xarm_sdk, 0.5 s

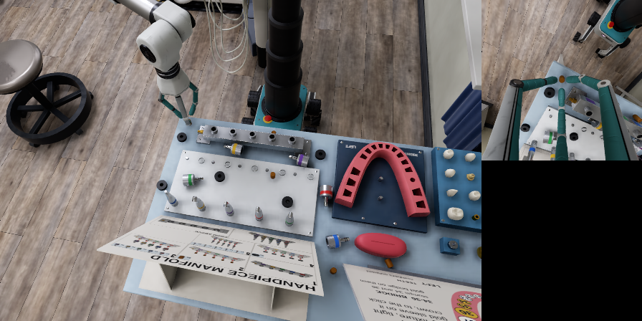R 453 -235 35, 0 0 -100, 0 100 0, 22, tips 0 -17 199, 15 9 199, -15 9 199. Base. Camera 967 117 868, -42 -17 -89, -22 97 -8
arm.set_servo_cartesian([453.3, -234.8, 35.4, -180.0, 0.1, 180.0])
arm.set_gripper_position(106)
arm.move_thumb(0.0, -17.2, 199.4)
arm.move_index(15.1, 8.6, 199.3)
arm.move_middle(-15.2, 8.5, 199.3)
base.move(0.0, 0.0, 0.0)

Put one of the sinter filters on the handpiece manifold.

arm.set_servo_cartesian([453.4, -234.5, 13.6, -180.0, 0.0, 180.0])
arm.move_thumb(0.0, -17.3, 199.8)
arm.move_index(15.2, 9.2, 199.8)
arm.move_middle(-15.2, 9.1, 199.8)
